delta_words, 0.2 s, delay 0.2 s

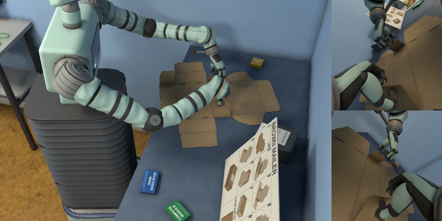R 197 1114 1176, 4 100 7, 49 -8 87, 5, tips 13 14 90, 17 28 64, 5 37 62. L 190 1117 1327, 5 100 -7, -57 8 82, 6, tips 13 -13 90, 16 -28 64, 5 -37 62. Base. Camera 1173, -3 70 71, 100 4 0

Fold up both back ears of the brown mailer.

R down 34 away 27 tipaway 4 tipright 2 open 2t500499500i500500500m500500499 L right 2 down 33 near 28 tipnear 3 tipright 3 open 1t500500500i500500500m500500500 B500500500
